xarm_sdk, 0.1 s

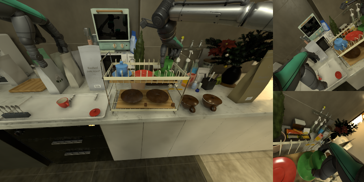R 609 -154 308, 2 -2 -100, 71 -71 3, 54, tips 15 14 124, 24 82 125, 7 82 125, -11 43 56, -22 42 51. L 421 247 397, 17 1 -99, -99 0 -17, 76, tips 15 -1 125, 24 -92 125, 7 -92 125, -10 -40 66, -21 -39 60. Base. Head 0 30. Camera 139 0 469, 81 0 -59, 0 -100 0
right.set_servo_cartesian([608.5, -154.1, 307.6, 178.3, 0.3, 44.9])
right.set_gripper_position(476)
right.move_thumb(15.1, 13.6, 124.2)
right.move_index(23.7, 82.2, 125.5)
right.move_middle(6.5, 82.4, 125.4)
right.move_ring(-10.6, 43.0, 56.0)
right.move_little(-22.2, 42.2, 50.8)
left.set_servo_cartesian([420.8, 247.1, 397.4, -170.1, 0.3, -90.1])
left.set_gripper_position(672)
left.move_thumb(15.2, -1.2, 124.5)
left.move_index(24.2, -92.1, 125.3)
left.move_middle(6.5, -92.0, 125.3)
left.move_ring(-9.8, -40.0, 66.1)
left.move_little(-21.4, -39.0, 59.5)
base.move(0.0, 0.0, 0.0)
head.move(0.1, 29.8)

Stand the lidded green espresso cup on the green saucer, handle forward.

right.set_servo_cartesian([608.4, -153.4, 289.1, 178.4, 0.3, 44.9])
right.set_gripper_position(344)
right.move_thumb(15.7, 35.6, 120.2)
right.move_index(22.6, 71.4, 124.6)
right.move_middle(6.0, 69.8, 122.8)
right.move_ring(-10.8, 43.2, 56.0)
right.move_little(-21.8, 42.2, 50.8)
left.set_servo_cartesian([420.3, 247.2, 397.7, -170.0, 0.3, -90.1])
left.set_gripper_position(678)
left.move_thumb(15.3, -0.6, 124.4)
left.move_index(24.3, -91.6, 125.2)
left.move_middle(6.4, -91.7, 125.3)
left.move_ring(-9.8, -40.0, 65.5)
left.move_little(-20.8, -39.1, 59.0)
base.move(0.1, 0.2, 0.0)
